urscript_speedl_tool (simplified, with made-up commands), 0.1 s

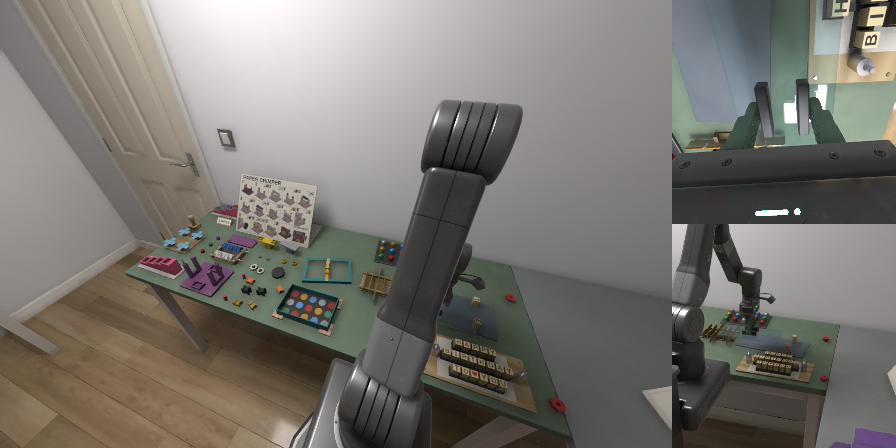R 313 645 424, 0 100 0, -29 0 -96, 52. Base. Camera 751, 0 60 80, 100 0 0

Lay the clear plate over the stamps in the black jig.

speedl(in_tool([0.199, 0.154, -0.008, 0.06, -0.01, 0.03]), a=5)
rq_move(159)
set_base([0.000, 0.000, 0.00])
